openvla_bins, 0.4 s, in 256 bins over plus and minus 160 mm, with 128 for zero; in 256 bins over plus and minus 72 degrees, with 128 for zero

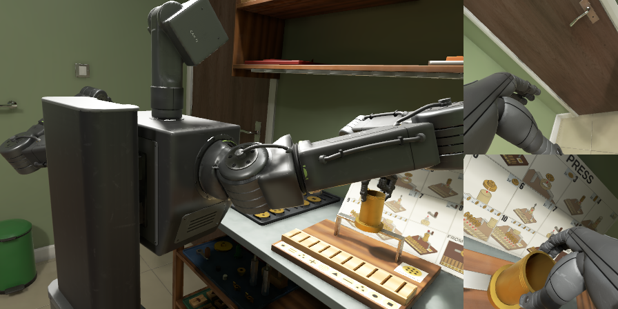R 384 115 837, -7 97 24, 95 -1 32, 50, tips 11 7 105, 20 69 105, 5 69 105, -8 35 48, -18 35 43. L -423 -97 1227, 5 84 54, -30 53 -79, 81, tips 13 10 103, 18 -89 104, 3 -90 105, -11 -90 102, -24 -88 86. Base. Camera 1304, 6 -97 -24

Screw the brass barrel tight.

128 128 127 127 130 129 110 129 128 128 128 128 128 128 128 128 128 129 127 128 129 127 128 128 128 128 128 128 255 128 128 128 128 128 128 128 128 128 128 128 128 128 128 128 128 128 128
